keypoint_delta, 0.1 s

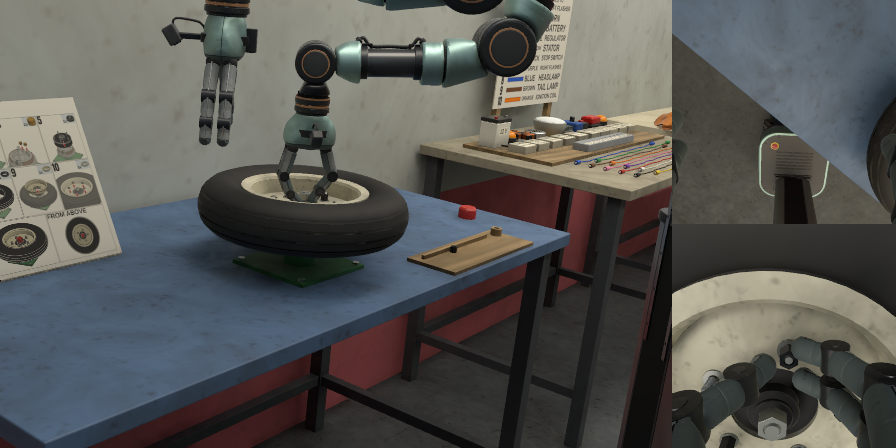R -20 380 1518, 0 100 0, -97 0 -23, 10, tips 0 -14 145, 12 13 147, -12 13 146. L -139 213 1212, 0 100 0, -1 0 100, 126, tips 0 75 145, 12 -74 147, -12 -74 147. Base. Camera 528, 2 27 96, 100 -9 0

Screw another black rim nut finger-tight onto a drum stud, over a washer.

R499500502498500515505500482t500500500i500499500m500500500 B500500500
